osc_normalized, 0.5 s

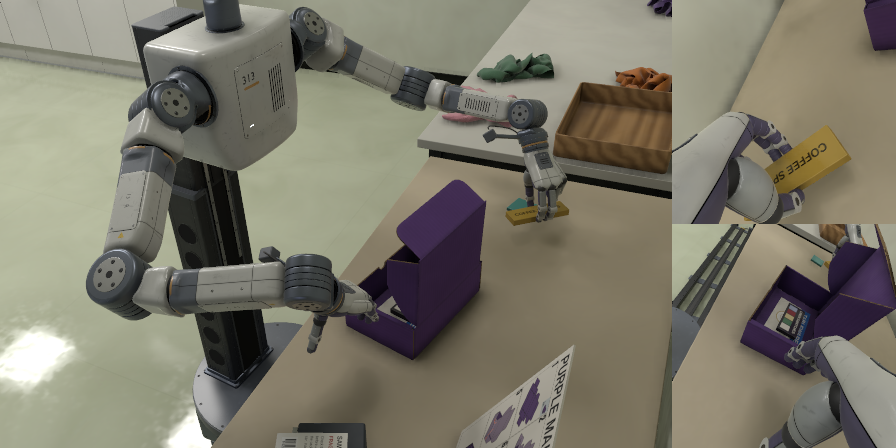R 475 -296 141, -18 -2 -98, 15 99 -4, 96, tips 15 -12 123, 21 106 124, 5 106 125, -13 107 122, -28 103 103. L 633 314 71, 2 -2 -100, -73 68 -3, 37, tips 16 -22 124, 23 -75 125, 7 -74 125, -10 -43 55, -22 -41 51. Base. Camera 984 -989 964, -47 67 -57, 84 54 -7

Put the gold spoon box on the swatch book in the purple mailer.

[0.000, 0.000, 0.000, 0.000, 0.000, 0.000, -1.00, 0.000, 0.000, 0.000, 0.000, 0.000, 0.000, 0.000, 0.000, 0.000, 0.000, 0.000, 0.000, 0.000, 0.000, 0.000, -0.459, -0.445, 0.290, -0.001, 0.006, 0.244, 0.53, 0.000, 0.000, 0.000, 0.000, 0.000, 0.000, 0.000, 0.000, 0.000, 0.000, 0.000, 0.000, 0.000, 0.000, 0.000, 0.000, 0.000, 0.000]
